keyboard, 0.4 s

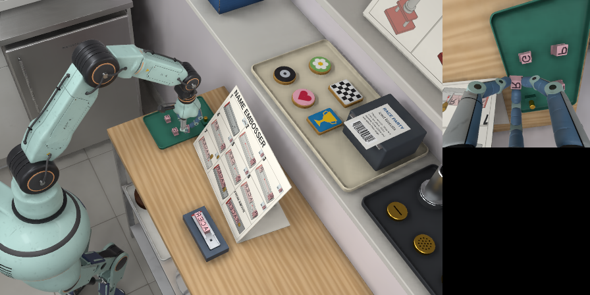R -51 1484 1169, 1 100 0, 26 0 97, 18, tips 0 -19 146, 16 9 146, -12 7 145. Base. Camera 1544, 4 81 59, 100 -5 0

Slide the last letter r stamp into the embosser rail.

> r6 j1 x3
